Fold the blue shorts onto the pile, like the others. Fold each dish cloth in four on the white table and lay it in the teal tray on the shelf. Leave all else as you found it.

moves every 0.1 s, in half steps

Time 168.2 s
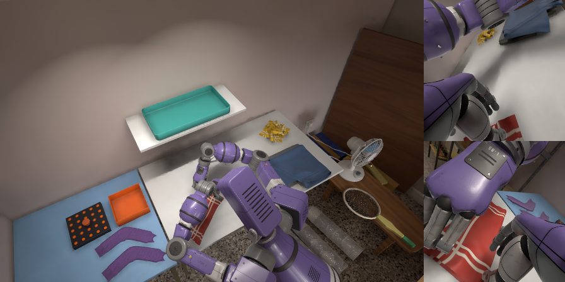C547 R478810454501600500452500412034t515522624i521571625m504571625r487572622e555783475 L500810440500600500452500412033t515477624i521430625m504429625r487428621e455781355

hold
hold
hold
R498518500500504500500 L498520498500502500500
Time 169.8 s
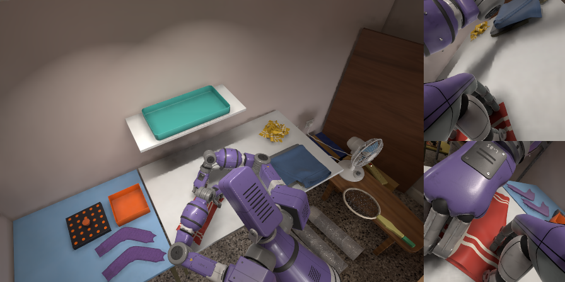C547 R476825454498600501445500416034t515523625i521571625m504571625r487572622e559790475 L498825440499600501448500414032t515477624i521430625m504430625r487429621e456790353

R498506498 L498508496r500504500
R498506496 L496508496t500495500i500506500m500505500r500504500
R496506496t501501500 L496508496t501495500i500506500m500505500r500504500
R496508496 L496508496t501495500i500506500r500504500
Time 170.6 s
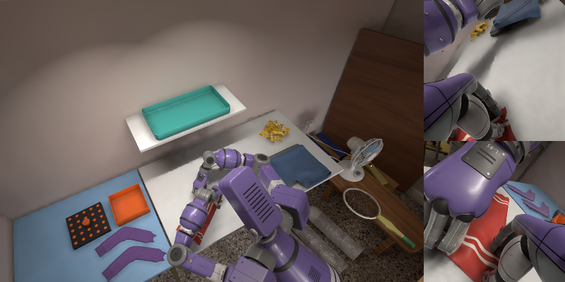C547 R475825453499600501445500416035t515521625i521571625m504571625r487572622e558790474 L497825438499600501448500414011t514468624i521443625m504441625r487439621e455790351

R496506496 L496508494m500505500r500504500
R496506494 Lt501496500i500506500m500505500r500504500
Rt501503500 L496508494t500494500i500502499m500505500r500504500
R498506496t500503500 L496508494t500494500m500505500r500504500
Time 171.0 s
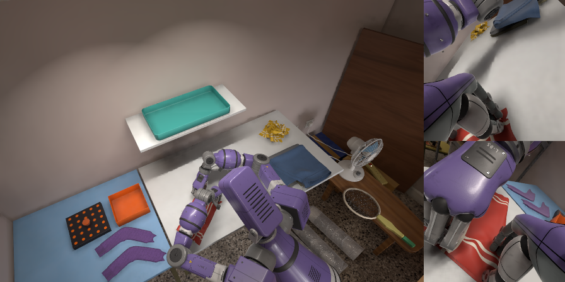C547 R475825452499600501445500416034t516522624i521571625m504571625r487572622e558790474 L497825438499600501448501414002t514464625i521446626m504447626r487444621e455790350

R498506496 L496508494t500493500m500505500r500505500
R496506494t500503500 L496508494t501492499m500506499r500505500
L496508494t501490497i500505498m500503498r500506500
R498506496 Lt503475490i499514495m500508496r500505500
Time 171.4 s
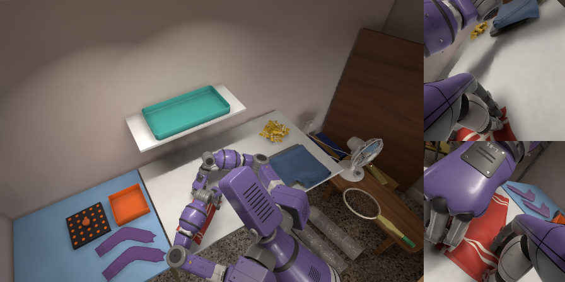C547 R474825451499600501445500416033t516523624i521571625m504571625r487572622e557790474 L497825437499600501448501414000t514461625i521445626m504447626r487450622e455790350

Lt505463480i498522490m501512493
Lt506460477i498524489m501514493
Rt500502500
hold
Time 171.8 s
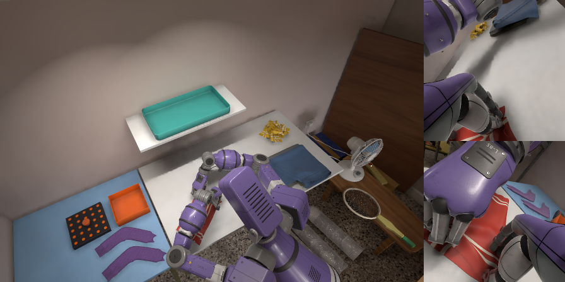C547 R474825451498600501445500416033t515523624i521571625m504571625r487572622e557790474 L496825437499600501448500414000t515458624i521447626m502450625r487453621e455790349

Lt506461478i498524488
hold
Rt500501500
R498504500 Lt505461478m503511494
R498502500
R498502498
Lm500513493
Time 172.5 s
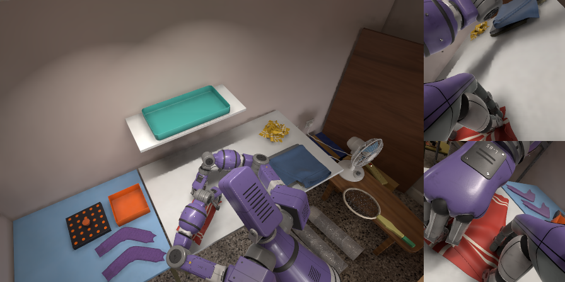C547 R474825451499600501445500416032t516524624i521571625m504571625r487572622e557790474 L496825437499600501448501414000t516458625i522447626m506449626r487453621e455790349

R498504498t499500499
R498504498
R498502496
R498502496t498499500
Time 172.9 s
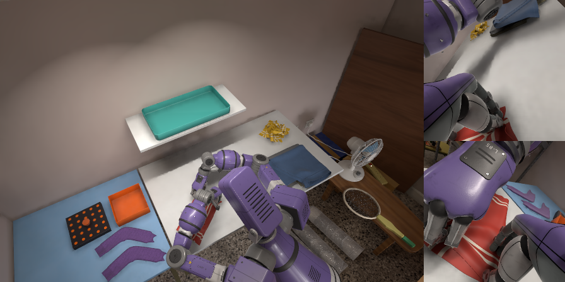C547 R474825450499600500445500416033t515523624i521571625m504571625r487572622e557791474 L496825437499600501448500414000t516458625i522447626m506449626r487453621e455790349

hold
R498502498t499499501
R498502498
R498502498
